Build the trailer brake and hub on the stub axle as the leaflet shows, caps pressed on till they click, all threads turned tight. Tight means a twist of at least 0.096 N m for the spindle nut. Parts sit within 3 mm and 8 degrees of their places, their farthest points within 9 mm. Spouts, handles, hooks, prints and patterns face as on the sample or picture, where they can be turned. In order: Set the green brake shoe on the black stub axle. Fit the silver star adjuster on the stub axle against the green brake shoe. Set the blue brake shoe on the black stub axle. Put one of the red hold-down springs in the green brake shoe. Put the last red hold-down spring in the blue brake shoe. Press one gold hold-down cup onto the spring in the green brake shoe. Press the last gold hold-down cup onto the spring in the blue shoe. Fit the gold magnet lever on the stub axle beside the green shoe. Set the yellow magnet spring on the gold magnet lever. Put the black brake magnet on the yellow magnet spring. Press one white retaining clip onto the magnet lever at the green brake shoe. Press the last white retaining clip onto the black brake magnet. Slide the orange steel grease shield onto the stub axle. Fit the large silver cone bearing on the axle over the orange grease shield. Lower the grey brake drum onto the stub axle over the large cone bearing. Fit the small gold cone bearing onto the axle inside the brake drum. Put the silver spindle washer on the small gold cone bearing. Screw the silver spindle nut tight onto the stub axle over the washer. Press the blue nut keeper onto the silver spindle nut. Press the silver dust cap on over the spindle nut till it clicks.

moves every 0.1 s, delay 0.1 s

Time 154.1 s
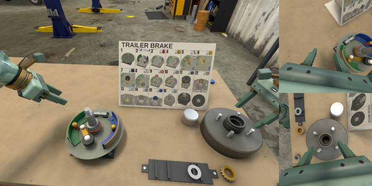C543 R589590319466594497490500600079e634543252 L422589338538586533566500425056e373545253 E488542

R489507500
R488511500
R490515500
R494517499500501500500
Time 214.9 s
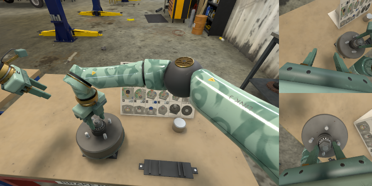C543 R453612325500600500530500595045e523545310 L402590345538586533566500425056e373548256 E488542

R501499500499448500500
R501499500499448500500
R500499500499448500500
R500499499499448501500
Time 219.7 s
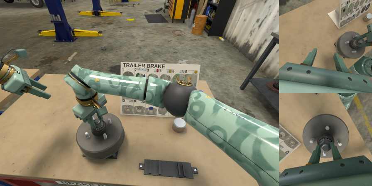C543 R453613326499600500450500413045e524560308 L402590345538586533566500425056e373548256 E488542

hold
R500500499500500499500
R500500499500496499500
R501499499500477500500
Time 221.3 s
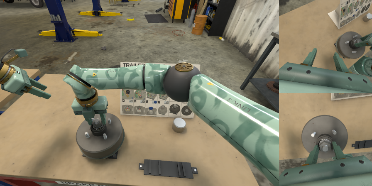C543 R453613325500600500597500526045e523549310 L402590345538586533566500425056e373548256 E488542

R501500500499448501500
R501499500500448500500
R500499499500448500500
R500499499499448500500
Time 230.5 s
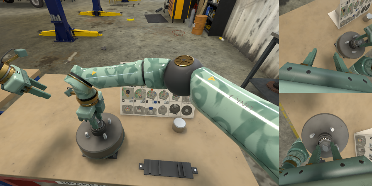C543 R453613325500600499532501595032e523545310 L402590345538586533566500425056e372548256 E488542

R500500501501547499500
R500500501501547499500
R500500501501547499500
R500500501501547499500
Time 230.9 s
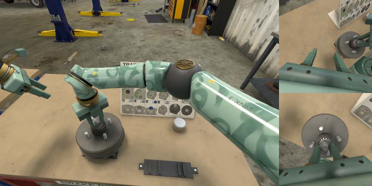C543 R453613325499600499582501558032e524547310 L402589345538586533566500425056e372548256 E488542

R500500501501547499500
R501500502501546498500
R501500502501541498500
R501500501501534498500
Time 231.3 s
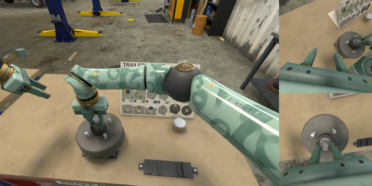C543 R453613325499600499600501490035e524549310 L402589345538586533566500425056e372548256 E488542

R501500502501525499500
R502500504501514499500
hold
hold
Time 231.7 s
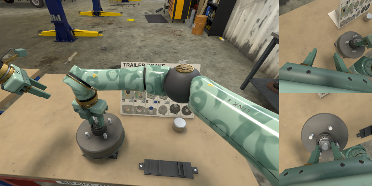C543 R453613324500600499596500473036e524550310 L402589345538586533566500425056e373548256 E488542

R502500505501506499510
hold
hold
R500500500500503500500
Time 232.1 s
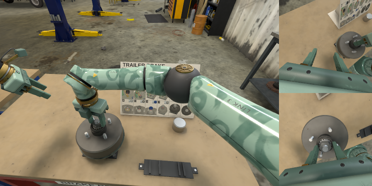C543 R453613325500600500595500470046e523550309 L402589345538586533566500425056e372548255 E488542

R500498499
R501491499
R502483500
R508472502502499499500e509486504
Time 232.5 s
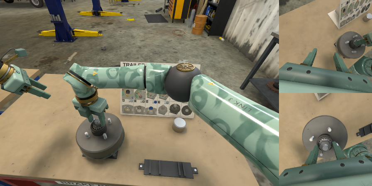C543 R453609325500600500595500468046e524548310 L402589345538586533566500425056e373548255 E488542

R518465504504498499500
R533470509505498499500
R545479512505498498500
R552488515505498497500
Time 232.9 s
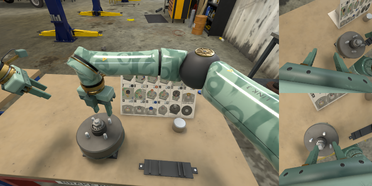C543 R466597329502600508596501471046e538540315 L402590345538586533566500424056e373548256 E488542

R553493515505498497500
R553496515505498498500
R554497515505498498500
R554497517506497498500
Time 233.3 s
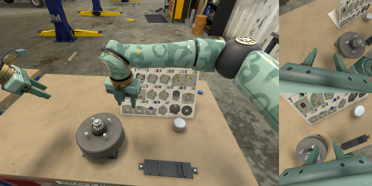C543 R490595336504599516596501474046e560536317 L402590345538586533566500425056e373548256 E488542

R554497518506497498500
R553497518505498498500
R552497519505498498500
R551497520505498498500
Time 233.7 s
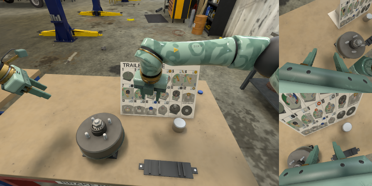C543 R513593345505597525597501478046e580534313 L402590345538586533566500425056e372548256 E488542

R550497521506498498500
R550497522506498498500
R550497523506498498500
R549497524506498498500
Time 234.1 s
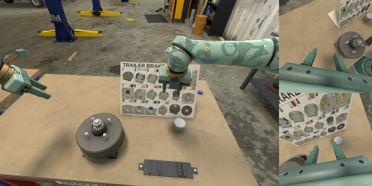C543 R535592356506594534598500481046e597534306 L402590345538586533566500425056e372548256 E488542

R549496526506498498500
R548496527506498499500
R546497528506498499500
R545497529506498499500
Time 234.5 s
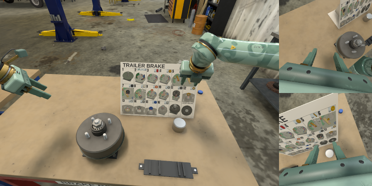C543 R554591366507591542599500484046e606535299 L402590345538586533566500425056e372548256 E488542

R545497531506498499500
R545497531506498499500
R544497531507498499500
R545497532507498499500
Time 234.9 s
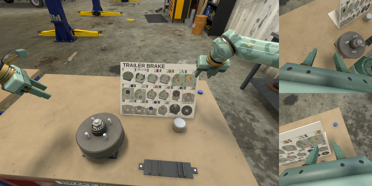C543 R576589382506586551599500487046e613539294 L402590345538586533566500425056e372548256 E488542

R544500531506498499500
R542509530507498499500
R538519528507497499500
R528530521506497499500
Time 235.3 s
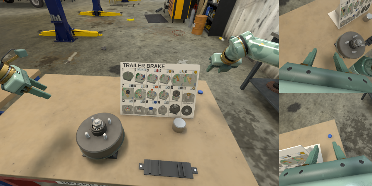C543 R595594396505581559600500491046e612543294 L402590345538586533566500425056e372548256 E488542

R517537513506498500500
R508531506505499500500e498512501
R502521501
R499510500502500500500
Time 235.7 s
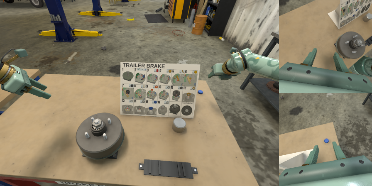C543 R600606400504577563600500493046e611547295 L402590345538586533566500425056e372548255 E488542

R498504500501500500500
hold
hold
hold
R500504499e501507500 L500504499e500505501
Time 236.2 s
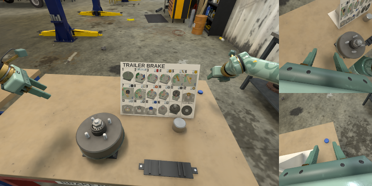C543 R600608400504577564600500493046e611549295 L402590345538586533566500425056e372548255 E488542

R500511499e501517500 L500511500e499513501
R500518500e502524500 L500518500e498519502
R500523501e502527501 L500523500499500500500e497522501
R500525500499500500500e502529501 L500525500e497524502
